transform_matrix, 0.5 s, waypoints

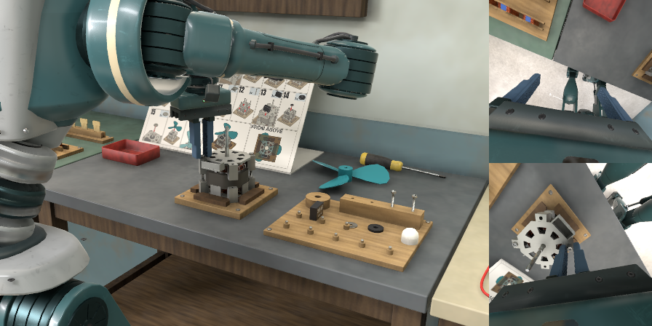R 348 -148 107, 0 0 -100, -80 60 0, 13. L 320 200 244, 0 0 -100, 0 -100 0, 110. Base. Camera -601 -594 435, 89 33 -32, 35 -93 1
right matrix: -0.604 -0.797 0.000 0.348 -0.797 0.604 -0.004 -0.148 0.003 -0.002 -1.000 0.107; gripper: 0.013
left matrix: 1.000 0.000 0.000 0.320 0.000 -1.000 0.000 0.200 0.000 0.000 -1.000 0.244; gripper: 0.110
base: 0.000 0.000 0.000

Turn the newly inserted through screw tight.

right matrix: -0.140 -0.990 0.003 0.348 -0.990 0.140 -0.005 -0.147 0.004 -0.004 -1.000 0.107; gripper: 0.001
left matrix: 1.000 0.000 0.000 0.320 0.000 -1.000 0.000 0.200 0.000 0.000 -1.000 0.245
